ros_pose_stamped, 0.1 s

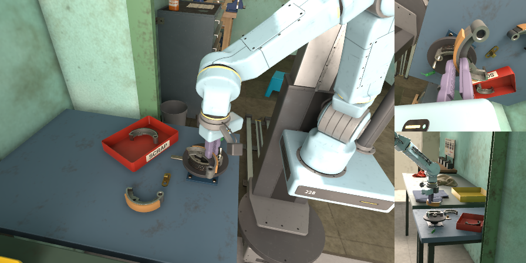R 299 -385 904, 2 0 -100, 73 -69 1, 8. Camera 703 -364 1273, -79 -11 -61, -18 98 6
pose: {position: {x: 0.2991, y: -0.3847, z: 0.9041}, orientation: {x: 0.919, y: 0.395, z: 0.009, w: 0.002}}
gripper: {position: 0.0081}

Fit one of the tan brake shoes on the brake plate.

pose: {position: {x: 0.2491, y: -0.3920, z: 0.9059}, orientation: {x: 0.832, y: 0.555, z: 0.004, w: 0.001}}
gripper: {position: 0.0003}
